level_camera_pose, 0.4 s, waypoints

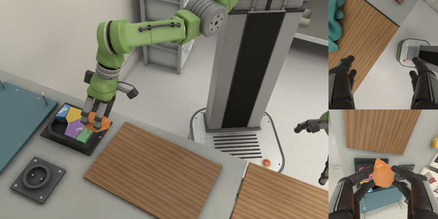R -190 737 548, -30 92 -25, -21 -32 -92, 37, tips 18 -27 146, 18 26 146, -18 26 146, -18 -26 146. L 383 725 428, -16 99 -1, -16 -1 99, 126, tips 18 74 147, 18 -74 147, -18 -74 147, -18 74 147. Base. Camera 852, 0 79 62, 100 0 0
R452684387470592475479468408037t500500500i500500500m500500500r500500500 L596681357484599499484499599126t500500500i500500500m500500500r500500500 B500500500

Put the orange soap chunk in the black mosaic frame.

R432686392475596485421471447022t500513496i500482494m500480494r500519494
